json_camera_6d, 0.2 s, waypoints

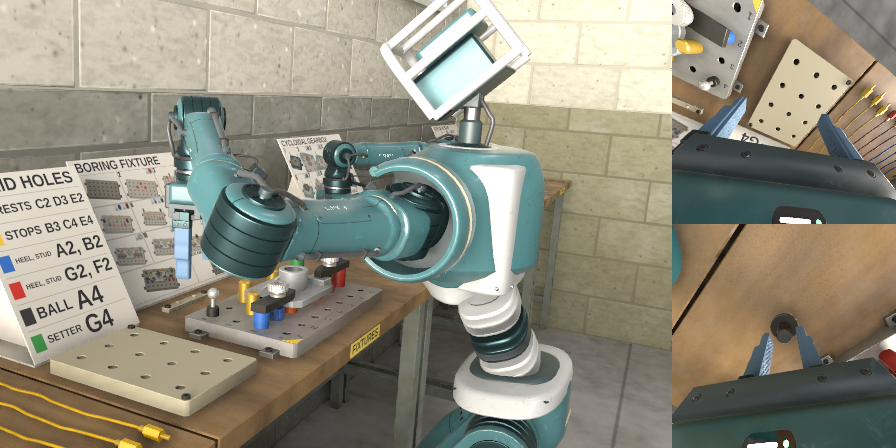R -5 44 1599, -6 98 20, 56 20 -81, 34. L -205 54 1005, -6 98 20, -15 19 -97, 100. Base. Camera 431, 6 -98 -20
{"right": {"position": [-0.005, 0.044, 1.599], "rotation": [0.830, -0.066, 0.554, 0.555, 0.202, -0.807], "gripper": 0.034}, "left": {"position": [-0.205, 0.054, 1.005], "rotation": [0.987, 0.086, -0.133, -0.147, 0.191, -0.971], "gripper": 0.100}, "base": [0.000, 0.000, 0.000]}

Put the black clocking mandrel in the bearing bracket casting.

{"right": {"position": [-0.005, 0.057, 1.602], "rotation": [0.830, -0.066, 0.554, 0.555, 0.202, -0.807], "gripper": 0.034}, "left": {"position": [-0.205, 0.054, 1.005], "rotation": [0.987, 0.086, -0.133, -0.147, 0.191, -0.971], "gripper": 0.100}, "base": [0.000, 0.000, 0.000]}
